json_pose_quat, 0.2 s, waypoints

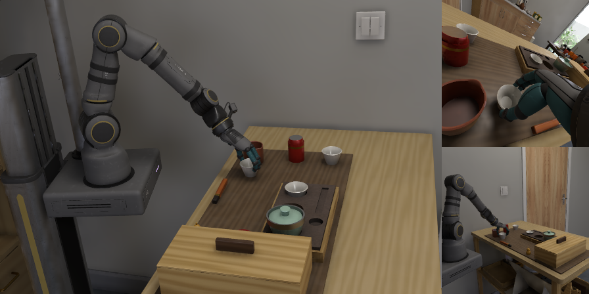R 472 13 46, 20 18 -96, 67 -75 0, 49, tips 13 7 105, 18 69 105, 4 68 105. Base. Camera 576 -1406 767, -12 90 -42, 99 9 -8
{"arm": {"position": [0.472, 0.013, 0.046], "rotation": [0.047, -0.926, -0.354, -0.125], "gripper": 0.049, "thumb": [0.013, 0.007, 0.105], "index": [0.018, 0.069, 0.105], "middle": [0.004, 0.068, 0.105]}, "base": [0.000, 0.000, 0.000]}

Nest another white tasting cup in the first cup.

{"arm": {"position": [0.474, 0.010, 0.058], "rotation": [0.047, -0.926, -0.352, -0.125], "gripper": 0.034, "thumb": [0.014, 0.019, 0.103], "index": [0.018, 0.060, 0.104], "middle": [0.004, 0.063, 0.104]}}
